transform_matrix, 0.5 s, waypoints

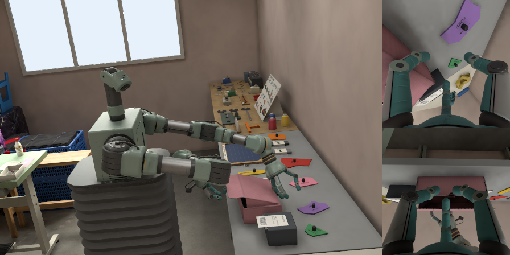R 412 40 100, 63 1 -78, 38 87 32, 25, tips 0 -23 147, 20 11 147, -15 8 145. L 701 2 92, 38 -45 -81, 92 25 30, 78, tips 0 48 147, 41 -20 147, -41 -24 146. Base. Camera 362 -1460 934, -3 95 -32, 99 -1 -11
right matrix: -0.681 0.380 0.626 0.412 0.495 0.869 0.012 0.040 -0.539 0.318 -0.780 0.100; gripper: 0.025; thumb: 0.000 -0.023 0.147; index: 0.020 0.011 0.147; middle: -0.015 0.008 0.145
left matrix: -0.068 0.923 0.379 0.701 0.861 0.247 -0.446 0.002 -0.505 0.296 -0.811 0.092; gripper: 0.078; thumb: 0.000 0.048 0.147; index: 0.041 -0.020 0.147; middle: -0.041 -0.024 0.146
base: 0.000 0.000 0.000

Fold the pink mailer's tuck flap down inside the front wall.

right matrix: -0.680 0.380 0.628 0.458 0.496 0.868 0.012 0.040 -0.540 0.319 -0.778 0.085; gripper: 0.033; middle: -0.025 0.015 0.148
left matrix: -0.073 0.921 0.382 0.700 0.860 0.252 -0.443 0.001 -0.505 0.297 -0.811 0.091; gripper: 0.082; thumb: 0.000 0.048 0.146; index: 0.044 -0.026 0.146; middle: -0.042 -0.024 0.146
